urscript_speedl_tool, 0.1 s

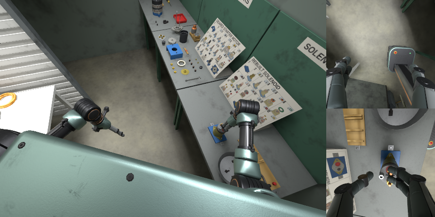R 384 720 298, 13 99 5, -93 14 -34, 31, tips 0 -25 146, 12 24 147, -12 22 146. L -288 681 255, 0 100 0, 97 0 -25, 126, tips 0 75 145, 12 -74 147, -12 -74 147. Base. Camera 1660, 0 86 50, 100 0 0

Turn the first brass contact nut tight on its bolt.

speedl(in_tool([0.049, 0.001, -0.002, 0.01, 0.29, 2.04]), a=5) # right
rq_move(190) # right
set_thumb([0.000, 0.000, 0.000]) # right
set_index([0.000, 0.000, 0.000]) # right
set_middle([0.000, 0.000, 0.000]) # right
speedl(in_tool([0.000, 0.000, 0.000, 0.00, 0.00, 0.00]), a=5) # left
rq_move(0) # left
set_thumb([0.000, 0.000, 0.000]) # left
set_index([0.000, 0.000, 0.000]) # left
set_middle([0.000, 0.000, 0.000]) # left
set_base([0.000, 0.000, 0.00])
